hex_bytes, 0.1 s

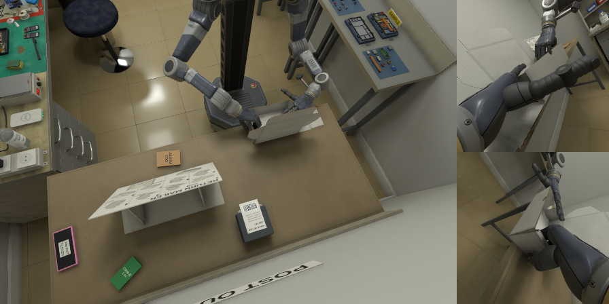R 129 962 481, 14 92 -38, 96 -3 29, 13, tips 16 40 122, 21 69 124, 4 68 124, -12 67 121, -27 70 109. L 325 987 556, -44 78 -44, 51 62 60, 96, tips 123 -11 37, 33 -146 94, 6 -156 100, -23 -148 93, -50 -125 80. Base. Camera 983, 3 94 35, 100 -3 0

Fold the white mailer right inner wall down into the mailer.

7F180B7E57E780480DFFF8008008008008008008017EE7F48008008008008008008008008008008008000008008008008047F27F2800800800800800800800800800800800800
